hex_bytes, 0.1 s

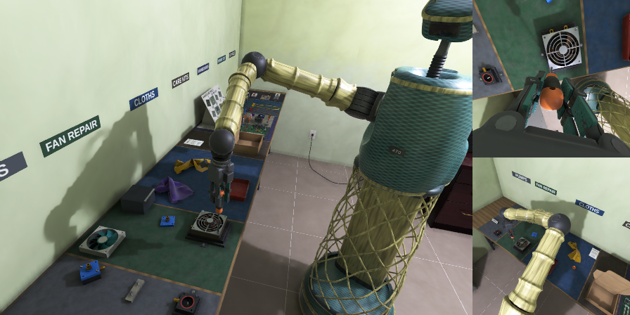R -26 620 810, 0 100 0, 69 1 72, 30. Base. Camera 858, 3 48 88, 100 -6 0

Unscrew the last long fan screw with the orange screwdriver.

8007FB7FB7FE802A72FFF800800800
